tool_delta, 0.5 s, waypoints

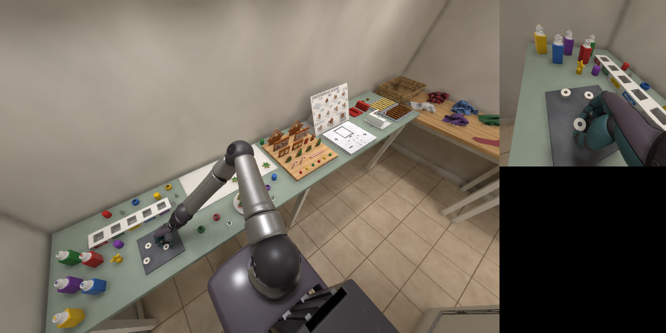R -391 864 252, -3 93 -37, -100 0 8, 13, tips 15 27 124, 15 67 125, 6 44 74, -10 40 66, -21 39 59. Base. Camera 888, 0 76 65, 100 0 0

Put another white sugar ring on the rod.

R507498478500500501487t501513497i501489497m500500494r500500495l501501495 B500500500
